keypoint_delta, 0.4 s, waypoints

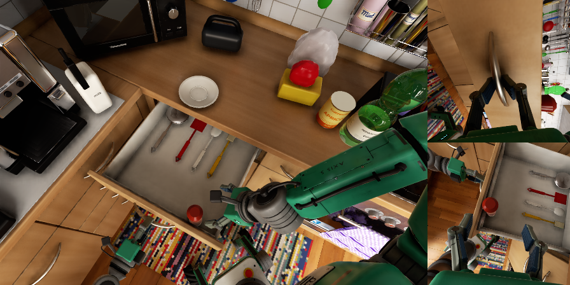R 42 625 124, -48 86 18, 39 3 92, 89. L -173 825 110, 43 21 88, 10 -98 18, 12. Base. Camera 872, 5 89 45, 100 -5 0

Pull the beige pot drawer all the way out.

R489535470488487491462482501 L490499480497515498500491502 B500499500
